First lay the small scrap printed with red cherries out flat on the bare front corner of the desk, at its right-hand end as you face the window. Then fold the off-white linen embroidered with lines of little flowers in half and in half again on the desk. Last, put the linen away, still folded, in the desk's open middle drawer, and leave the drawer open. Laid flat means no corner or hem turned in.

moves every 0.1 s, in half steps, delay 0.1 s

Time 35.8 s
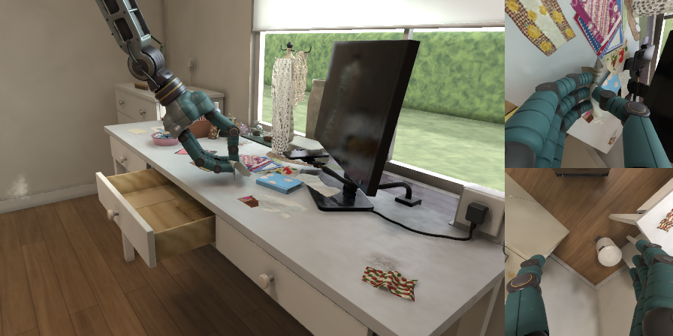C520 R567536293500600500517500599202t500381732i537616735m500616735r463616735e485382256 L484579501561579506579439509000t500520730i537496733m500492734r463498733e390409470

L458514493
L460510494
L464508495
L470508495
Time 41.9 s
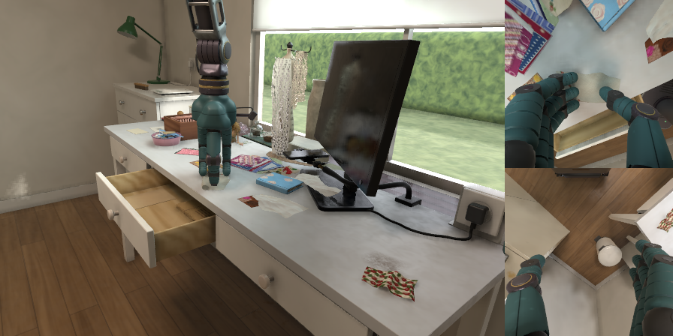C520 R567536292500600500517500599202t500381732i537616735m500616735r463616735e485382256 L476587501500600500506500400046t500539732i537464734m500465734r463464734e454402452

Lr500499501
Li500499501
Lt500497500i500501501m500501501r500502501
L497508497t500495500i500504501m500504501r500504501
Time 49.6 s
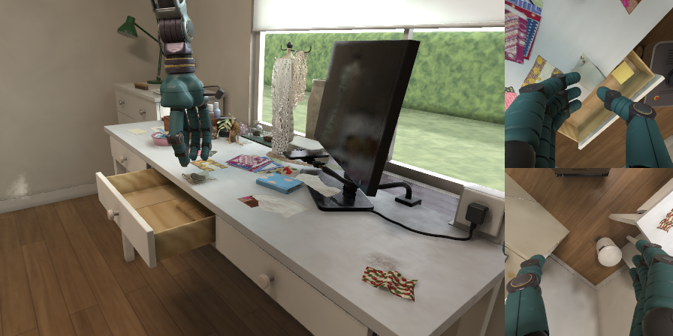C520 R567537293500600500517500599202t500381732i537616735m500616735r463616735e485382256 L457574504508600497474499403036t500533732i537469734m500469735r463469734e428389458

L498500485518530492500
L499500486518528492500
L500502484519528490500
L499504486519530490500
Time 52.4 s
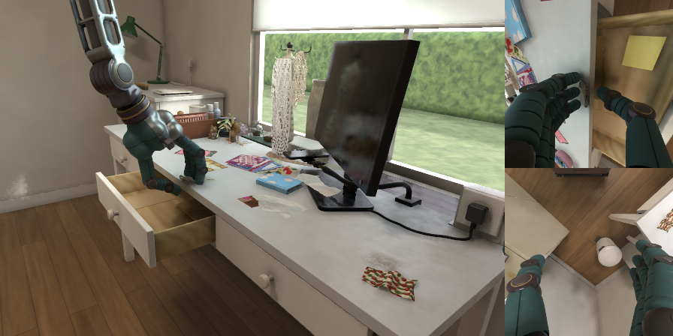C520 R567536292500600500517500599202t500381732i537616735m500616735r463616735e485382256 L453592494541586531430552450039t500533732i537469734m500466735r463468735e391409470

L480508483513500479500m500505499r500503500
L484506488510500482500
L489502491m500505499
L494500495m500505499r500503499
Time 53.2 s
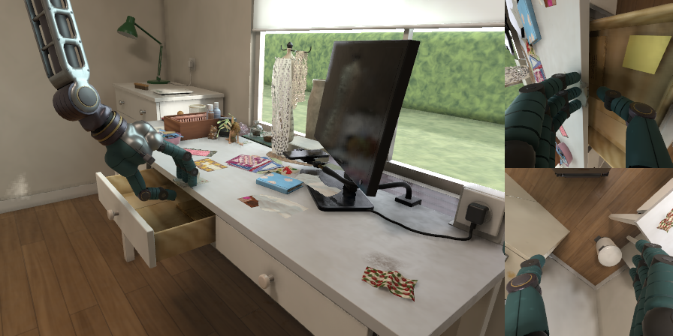C520 R567536293500600500517500599202t500381732i537616735m500616735r463616735e485382256 L449594491554574540440567457036t500533732i537469734m500469735r463469735e373423471

L501494501t500495500m500501500
L501494501t500495500i500505500r500501499
L503492500t500495500i500505500
L504492501t500495500i500500501
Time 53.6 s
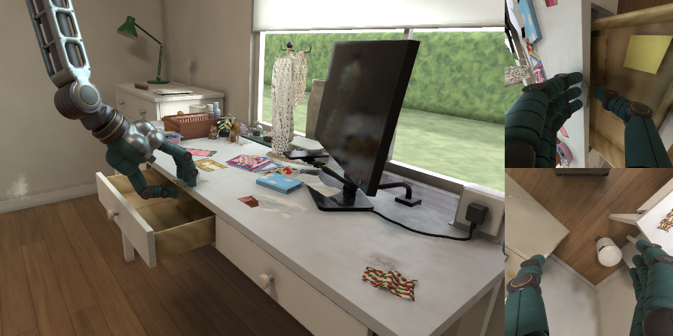C520 R567536292500600500517500599202t500381732i537616735m500616735r463616735e485382256 L450593491554574540440567457029t500527732i537474735m500470735r463472735e374422471

L504492501t500495500i500499500
L503490503t500495500
L501490501t500495500
L501490501t500495500
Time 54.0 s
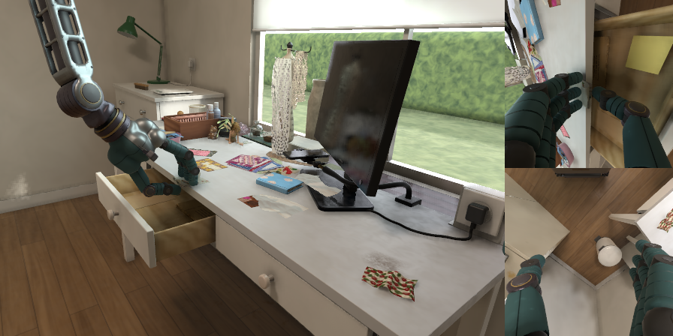C520 R567536293500600500517500599202t500381732i537616735m500616735r463616735e485382256 L451592492554575539440567456023t500521732i537474735m500470735r463471734e375420471

L501490501t500495500
L501490501t500495500
L501492501t500495500
L501494501t500495500
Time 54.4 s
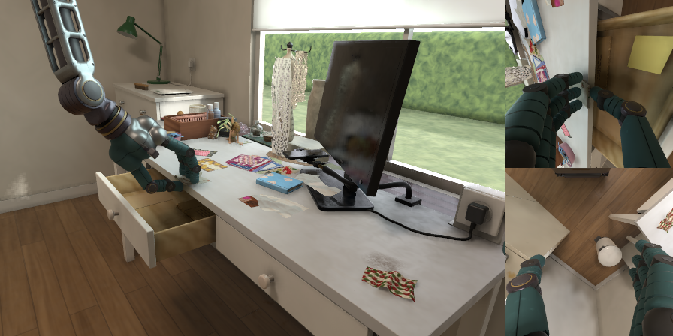C520 R567536293500600500517500599202t500381732i537616735m500616735r463616735e485382256 L451591492554575539440567456018t500516732i537474735m500470735r463471734e375419471

Lt500495500
L499494499t500495500
L496488496t500499499i500501499m500502499
L491482495t500496498i500504499m500504499r500502500
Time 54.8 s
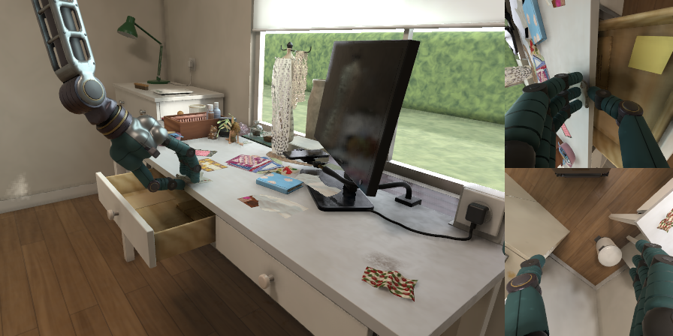C520 R567536293500600500517500599202t500381732i537616735m500616735r463616735e485382256 L452590492554575539440567456013t500511732i537474735m500470735r463471734e376419471

L488474492
L484470491t500496499r500503500
L472472489t500497499m500502500e497476495
L464478490t500497499i500502500m500502500r500502500e508478497
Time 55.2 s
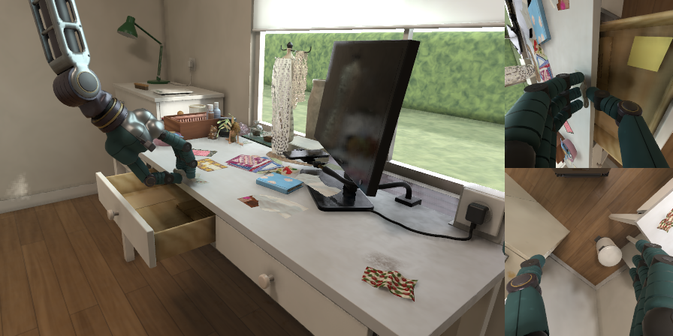C520 R567536292500600500517500599202t500381732i537616735m500616735r463616735e485382256 L449585491554575540440567456006t500507730i537478734m500473734r463474734e375414470

L468484491t500497499m500503500r500502500e513486498
L477492493t500496498i500503499r500502499e516494500
L487496497t500496498m500503499r500503499
R499496499 Li500502499
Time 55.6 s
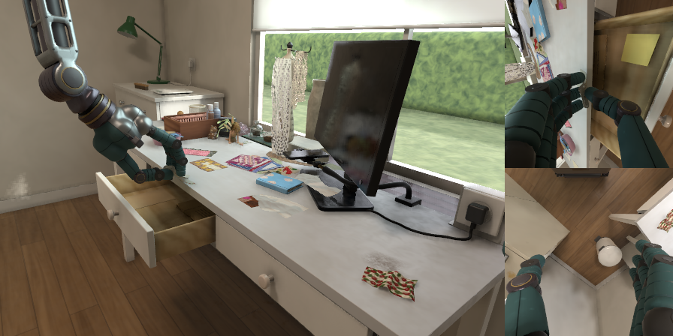C520 R567536292500600500517500599202t500381732i537616735m500616735r463616735e485382256 L443583489554574539440567456001t500505729i537480733m500476734r463476734e376410469

Lt500497499
Li500501500
L499496499500498500500
L494498500500490500500
L490500505500482500500
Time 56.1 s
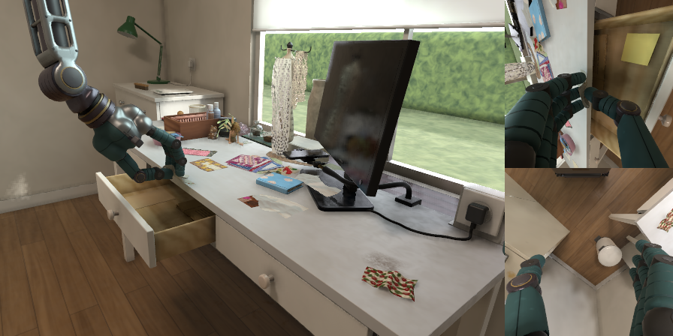C520 R567536292500600500517500599202t500381732i537616735m500616735r463616735e485382256 L443583489554575540440567456000t500504729i537482733m500475734r463478733e377410469

L486502507500472500500
L482504508497466500500
L482504508497462500500
L482504511499462501500
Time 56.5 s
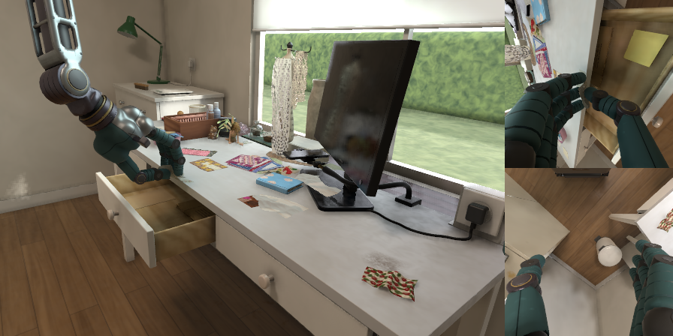C520 R567536292500600500517500599202t500381732i537616735m500616735r463616735e485382256 L441584491546575548450566445000t500504729i537482733m500475734r463478733e380412470

L484506510499462501500
L484506510499462501500e529520507
L482504511499462501500e527522505
L484504512499462501500e533520505
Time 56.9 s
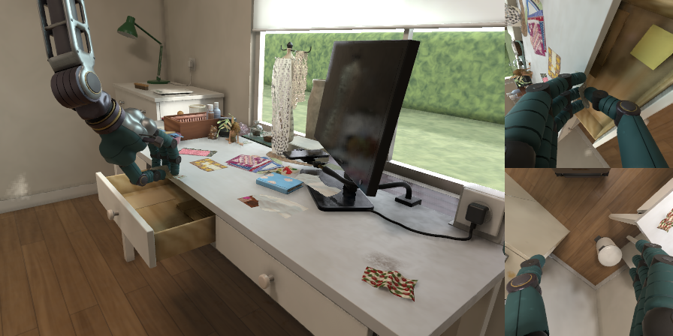C520 R567536292500600500517500599202t500381732i537616735m500616735r463616735e485382256 L437586494530576558467565432000t500504729i537482733m500475734r463478733e385415471

L485504514499462501500e536518505
L485506511499462501500e536518505
L484504512499462501500e534516504
L485504514499462501500e534512504
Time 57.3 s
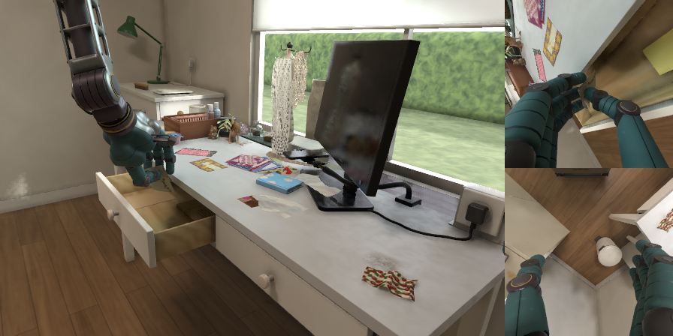C520 R567536292500600500517500599202t500381732i537616735m500616735r463616735e485382256 L433588498513577563487564424000t500504729i537482733m500475734r463478733e391418472

L487504512497462503500e533514502
L487504512499462501500
L488508511499462501500
L491508510497462500500
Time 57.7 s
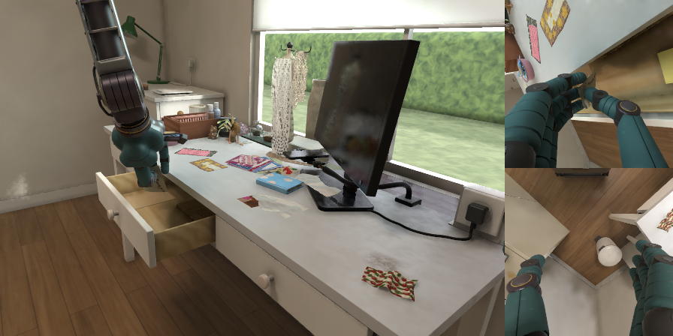C520 R567536292500600500517500599202t500381732i537616735m500616735r463616735e485382256 L429589500494578563509563423000t500504729i537482733m500475734r463478733e396420473

L492510509497462500500e524520503
L492512509499464501500e521526503
L489526509499474501500e516540503
L488544505499484501500e513552503
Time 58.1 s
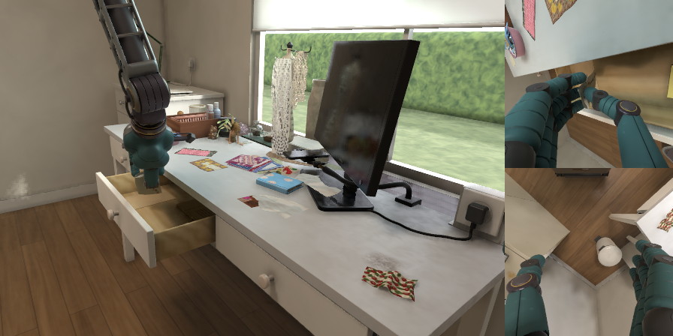C520 R567536292500600500517500599202t500381732i537616735m500616735r463616735e485382256 L426592503477579557530562427000t500504729i537482733m500475734r463478733e401424473

L492558501e510566504
L499566492e507572504
L505556486
L509542481
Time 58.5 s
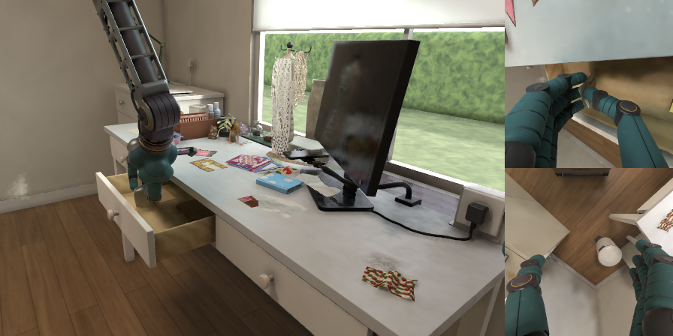C520 R567537292500600500517500599202t500381732i537616735m500616735r463616735e484382256 L425605503472579555535561429000t500504729i537482733m500475734r463478733e403436474

L510530474
L512516471
L514510469
L512508471e507524498
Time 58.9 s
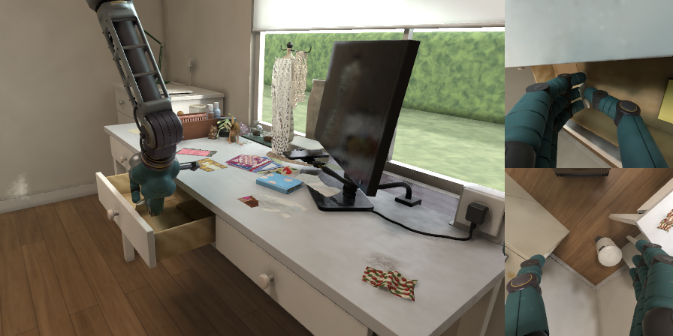C520 R567537292500600500517500599202t500381732i537616735m500616735r463616735e485382256 L427613498472579555534562429000t500504729i537482733m500475734r463478733e406445473

L510508474
L507506477
L505500486
hold
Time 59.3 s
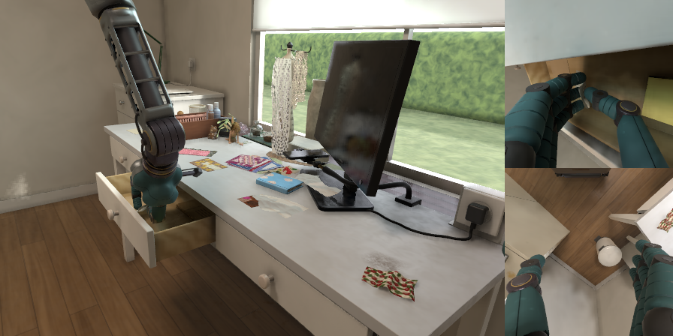C520 R567536293500600500517500599202t500381732i537616735m500616735r463616735e485382256 L430615493472579555534562429000t500504729i537482733m500475734r463478733e408448473

hold
hold
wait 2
L499496501
hold
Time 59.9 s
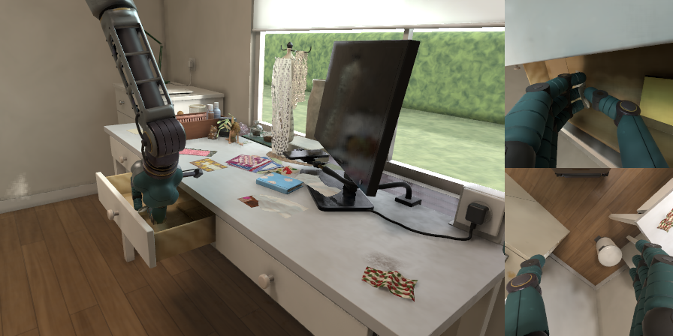C520 R567536292500600500517500599202t500381732i537616735m500616735r463616735e485382256 L430615492473579555534562429000t500504729i537482733m500475734r463478733e408449473

hold
hold
L500494497t500502500i500498501m500501500r500498500
L501490496t500520503i500487502m500491501r500489501
L502488494t500534503i500478502m500481501r500478502
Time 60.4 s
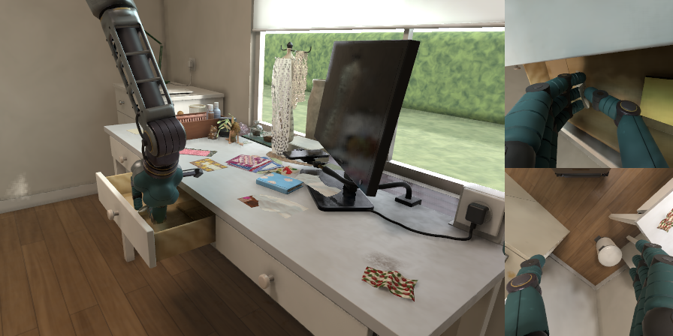C520 R567536292500600500517500599202t500381732i537616735m500616735r463616735e485382256 L430615493473579555534562429002t500505729i537481733m500475734r463477733e408448473

L501488493t500539502i500474501m500478500r500478501
L503488487t500529500m500485500r500485500
L506484481t500518500
L508480475t500514501
